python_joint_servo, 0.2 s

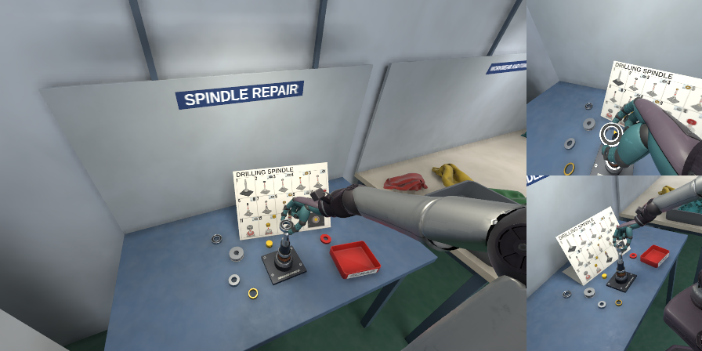R joints 46 21 46 110 46 42 -49, 488 122 249, -23 52 -82, 91 42 0, 26, tips 15 18 124, 15 74 125, 7 45 63, -10 41 57, -22 41 51. Torso joints 663. Base. Camera 29 161 765, 81 7 -58, 8 -100 0
arm.servo_j([0.795, 0.372, 0.809, 1.919, 0.800, 0.726, -0.852])
arm.gripper.move(0.026)
arm.move_thumb(0.015, 0.018, 0.124)
arm.move_index(0.015, 0.074, 0.125)
arm.move_middle(0.007, 0.045, 0.063)
arm.move_ring(-0.010, 0.041, 0.057)
arm.move_little(-0.022, 0.041, 0.051)
torso.move(0.663)
base.move(0.000, 0.000, 0.000)

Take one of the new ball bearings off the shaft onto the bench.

arm.servo_j([0.853, 0.321, 0.860, 2.034, 0.863, 0.741, -0.956])
arm.gripper.move(0.011)
arm.move_thumb(0.016, 0.035, 0.121)
arm.move_index(0.017, 0.056, 0.121)
arm.move_ring(-0.011, 0.042, 0.056)
arm.move_little(-0.022, 0.042, 0.051)
